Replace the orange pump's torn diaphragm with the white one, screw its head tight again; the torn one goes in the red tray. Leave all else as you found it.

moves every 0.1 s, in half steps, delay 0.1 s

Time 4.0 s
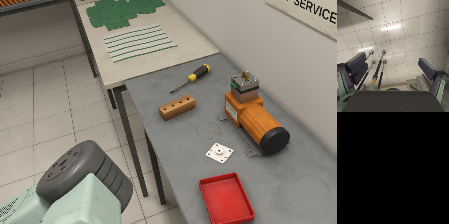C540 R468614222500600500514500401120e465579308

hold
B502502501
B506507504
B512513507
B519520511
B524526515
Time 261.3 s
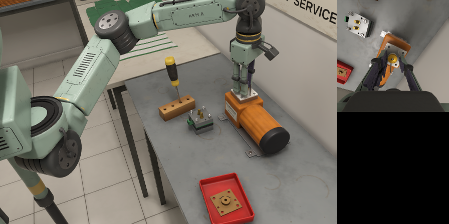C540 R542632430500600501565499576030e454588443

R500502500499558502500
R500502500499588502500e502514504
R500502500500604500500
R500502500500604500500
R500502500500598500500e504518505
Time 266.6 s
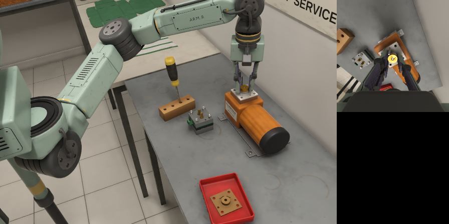C540 R542632429500600500597500477022e456594444

hold
R501500503500500500510
hold
hold
hold
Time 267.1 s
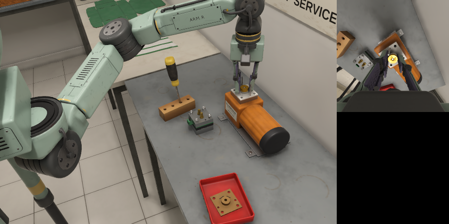C540 R542632430500600500597500475027e456594444

hold
hold
R500488500
R500472500
R499454497
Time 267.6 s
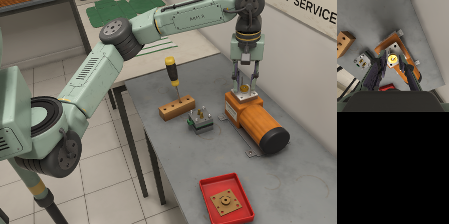C540 R542631430500600500597500475032e456594444

R499446497500502500540
R492452498500508500540
R480472497500520500540e483484501
R461496495500538500540
R442514491500556500534e445500525
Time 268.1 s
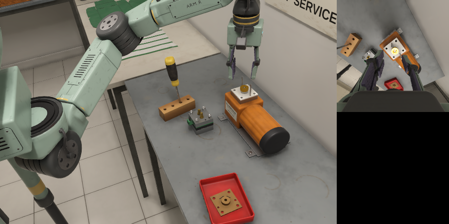C540 R539620429500600500594500465051e456589442

R429532490500566500500e428502529
R421544487499572502500e425518531
R421556487499572502500e424524529
R424562486499566502500e424520524
R430562488499552502500e434526520
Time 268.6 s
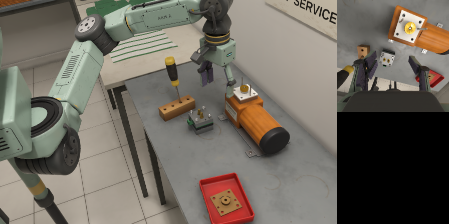C540 R520631426501600501556500417080e438592450

R444554492499536502500e450532516
R464544494499522502500
R477532495
R489516498
R497506501500500500500
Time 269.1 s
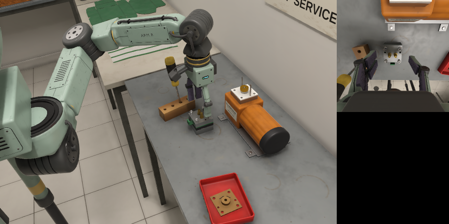C540 R509643424500600500534500406081e426599454

hold
R500500500
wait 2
R500514500499500502500
R498532499
R498554499
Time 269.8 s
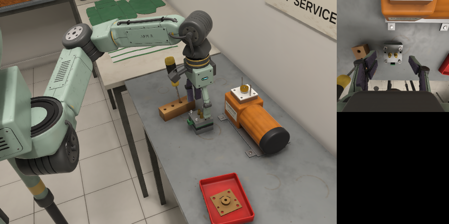C540 R509644424500600500534500406080e425600454

R500564500e494528506
R499558502e495522504
R500544500
R500530500
R500520500
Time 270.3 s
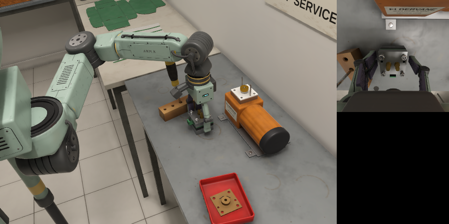C540 R508658424500600500534500406081e425606455

hold
hold
R500500500500500500460
R500500500500500500460
R500500500500500500460
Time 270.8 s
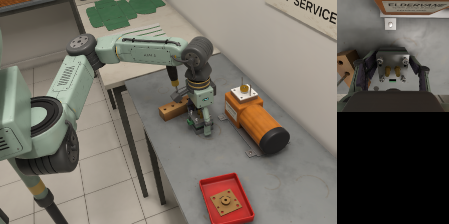C540 R509661424500600500534500406080e424608456

R500500500500500500460
R500500500500500500460
R500500500500500500460
R500500500500500500490
R500500500500500500490
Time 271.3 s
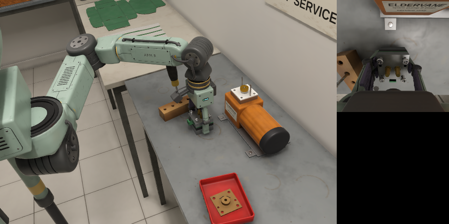C540 R509661424500600500534500406058e424608456

R500500500500500500490
hold
hold
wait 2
R500486500
R500470500
